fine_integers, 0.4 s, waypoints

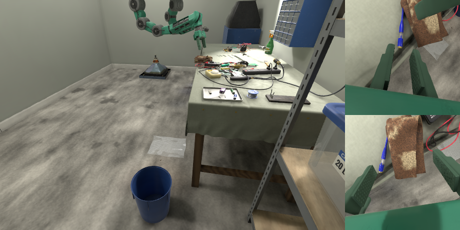R 564 56 846, 28 9 -96, 31 -95 0, 104. L 490 144 826, 58 -20 -79, -32 -95 1, 28. Base. Camera 1622 -1166 1118, -66 54 -52, 64 77 -1
56445,5599,84578,-30209,-4811,-4536,10393,48980,14428,82601,28352,-4615,9683,2769,0,0,0

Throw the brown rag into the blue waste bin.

57559,5829,77154,-30215,-4828,-4557,10393,52269,13324,74771,28311,-4681,9723,2769,6,35,2
